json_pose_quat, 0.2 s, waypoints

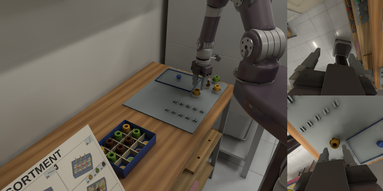R 2 -533 78, 0 0 -100, 19 -98 0, 46. L 425 230 268, 0 0 -100, 0 -100 0, 94. Base. Camera 682 311 727, -34 -76 -56, -91 40 0
{"right": {"position": [0.002, -0.533, 0.078], "rotation": [0.002, 0.995, 0.095, -0.001], "gripper": 0.046}, "left": {"position": [0.425, 0.230, 0.268], "rotation": [0.001, -1.000, 0.000, 0.001], "gripper": 0.094}, "base": [0.000, 0.000, 0.000]}

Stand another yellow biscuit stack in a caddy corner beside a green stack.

{"right": {"position": [0.003, -0.532, 0.068]}}
